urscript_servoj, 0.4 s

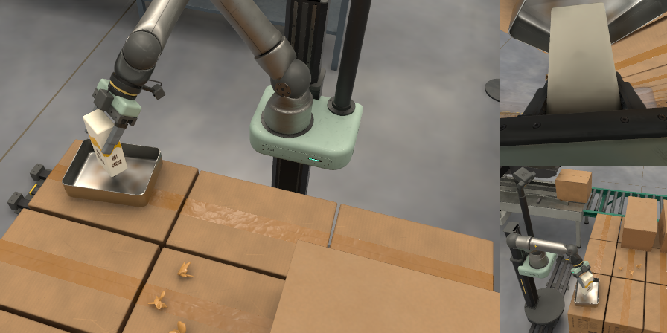R joints 99 39 97 101 -67 55 47, 519 -325 1208, 53 -36 -77, 56 83 0, 70. Torso joints 532. Camera 1160 225 2023, -62 -19 -76, -30 95 0
servoj([1.7303, 0.6862, 1.6863, 1.7633, -1.1652, 0.9685, 0.8131])
rq_move(94)
set_torso([0.532])

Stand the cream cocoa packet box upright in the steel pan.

servoj([1.7257, 0.7023, 1.6412, 1.8343, -1.2289, 0.9076, 0.8796])
rq_move(98)
set_torso([0.530])
